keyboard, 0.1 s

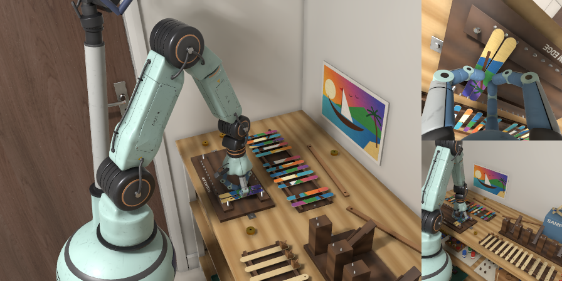R 6 885 1072, 0 100 0, -29 0 96, 10, tips 0 -22 134, 7 5 132, -7 5 132. Base. Camera 1691, -5 54 84, 100 10 0

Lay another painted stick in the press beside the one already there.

> z9 thumb 0 -2 1 index 6 4 1 middle -6 4 1
